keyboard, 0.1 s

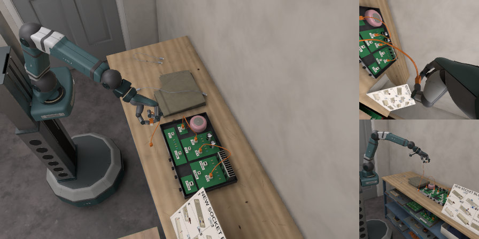R -110 983 625, 18 71 -68, 97 0 26, 5, tips 17 33 107, 19 60 107, 7 46 62. Base. Camera 1410, 0 83 55, 100 0 0

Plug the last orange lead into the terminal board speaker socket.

> w1 x5 B 4 0 -1.0
